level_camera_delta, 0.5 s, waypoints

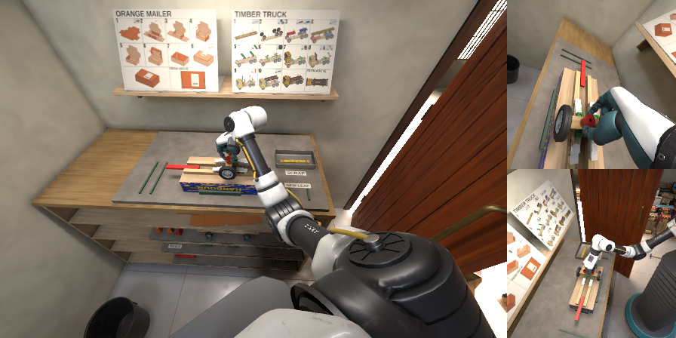R -103 500 542, 0 100 0, -90 0 44, 10, tips 14 28 124, 16 63 125, 6 44 67, -10 40 59, -21 40 54. Base. Head -33 46. Camera 689, 0 72 69, 100 0 0

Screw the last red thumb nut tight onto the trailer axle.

R500501501500630500490t504515496i502485496m500501496r500501498l500502497 B500500500
